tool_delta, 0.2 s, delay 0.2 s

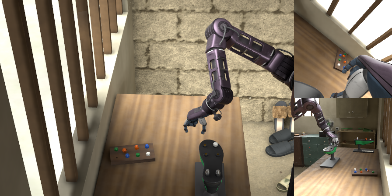R 157 1246 1484, 1 100 -1, -98 1 22, 33, tips 12 8 104, 13 71 105, 6 36 62, -8 34 53, -18 33 47. Base. Camera 1451, -1 59 81, 100 3 0

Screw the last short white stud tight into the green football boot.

R485590531500500430501t500500500i500500500m500500500r500500502l500500502 B500500500
